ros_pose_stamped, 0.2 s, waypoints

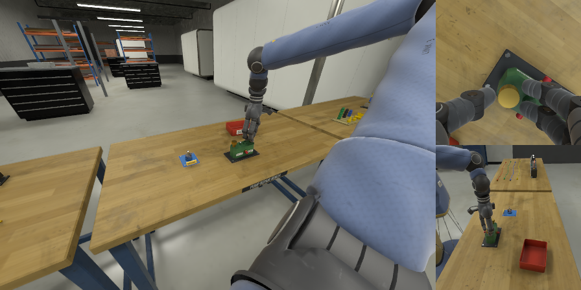R 469 -702 102, 0 0 -100, -16 99 0, 31, tips 0 -28 176, 15 26 178, -15 26 178. Camera 114 -73 475, 59 -62 -52, -73 -69 0
pose: {position: {x: 0.4690, y: -0.7024, z: 0.1024}, orientation: {x: -0.082, y: 0.997, z: -0.002, w: 0.000}}
gripper: {position: 0.0312}
thumb: {thumb_x: 0.0000, thumb_y: -0.0277, thumb_z: 0.1764}
index: {index_x: 0.0152, index_y: 0.0262, index_z: 0.1780}
middle: {middle_x: -0.0152, middle_y: 0.0260, middle_z: 0.1781}

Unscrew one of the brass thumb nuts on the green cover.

pose: {position: {x: 0.4676, y: -0.7034, z: 0.1014}, orientation: {x: 0.127, y: 0.992, z: -0.003, w: 0.000}}
gripper: {position: 0.0317}
thumb: {thumb_x: 0.0000, thumb_y: -0.0279, thumb_z: 0.1763}
index: {index_x: 0.0152, index_y: 0.0263, index_z: 0.1780}
middle: {middle_x: -0.0152, middle_y: 0.0252, middle_z: 0.1781}
